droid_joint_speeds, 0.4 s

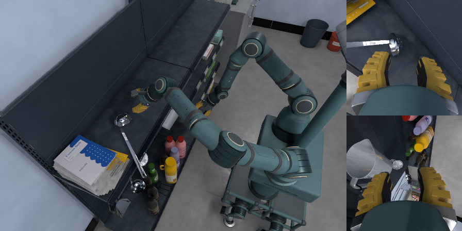R joints -8 49 -18 121 146 22 117, 550 -140 860, 49 27 -83, -87 2 -50, 47. L joints 26 45 59 78 86 -57 86, 755 209 1218, 74 14 -66, 48 -80 36, 47. Torso joints 138. Camera 311 744 1974, 27 -56 -79, -91 -41 -2

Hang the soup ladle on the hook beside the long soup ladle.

[0.00, 0.01, 0.00, 0.00, 0.00, 0.00, 0.00, 0.48, -0.20, 0.29, -0.04, -0.52, 0.07, -0.06, -0.21, 0.48, 0.002]
